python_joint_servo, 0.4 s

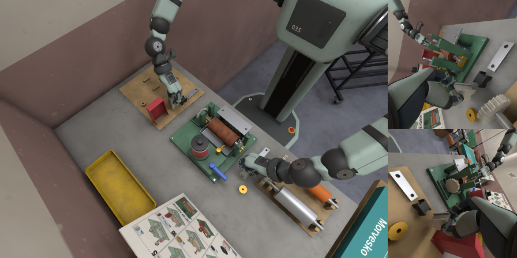R joints 123 30 9 85 -19 -35 -106, 560 -230 77, 27 -1 -96, -1 100 -1, 18, tips 12 23 104, 20 53 106, 5 54 105, -8 36 46. L joints 119 27 20 86 -11 -30 -104, 567 161 70, 26 -1 -97, 0 100 -1, 18, tips 13 -25 104, 20 -55 105, 5 -55 105, -8 -36 46. Torso joints 694. Base. Camera 779 164 715, -26 -34 -90, -72 69 -5
right.servo_j([2.152, 0.523, 0.153, 1.488, -0.338, -0.615, -1.848])
right.gripper.move(0.018)
right.move_thumb(0.012, 0.023, 0.104)
right.move_index(0.020, 0.053, 0.106)
right.move_middle(0.005, 0.054, 0.105)
right.move_ring(-0.008, 0.036, 0.046)
left.servo_j([2.083, 0.471, 0.349, 1.508, -0.192, -0.525, -1.816])
left.gripper.move(0.018)
left.move_thumb(0.013, -0.025, 0.104)
left.move_index(0.020, -0.055, 0.105)
left.move_middle(0.005, -0.055, 0.105)
left.move_ring(-0.008, -0.036, 0.046)
torso.move(0.694)
base.move(0.000, 0.000, 0.000)

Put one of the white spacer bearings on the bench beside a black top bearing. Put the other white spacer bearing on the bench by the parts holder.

right.servo_j([2.078, 0.520, 0.159, 1.457, -0.358, -0.583, -1.867])
right.gripper.move(0.003)
right.move_thumb(0.013, 0.034, 0.101)
right.move_index(0.019, 0.047, 0.104)
right.move_middle(0.005, 0.049, 0.103)
right.move_ring(-0.008, 0.035, 0.047)
left.servo_j([2.018, 0.463, 0.346, 1.478, -0.215, -0.498, -1.835])
left.gripper.move(0.003)
left.move_thumb(0.014, -0.035, 0.101)
left.move_index(0.019, -0.050, 0.104)
left.move_middle(0.005, -0.051, 0.103)
left.move_ring(-0.008, -0.035, 0.047)
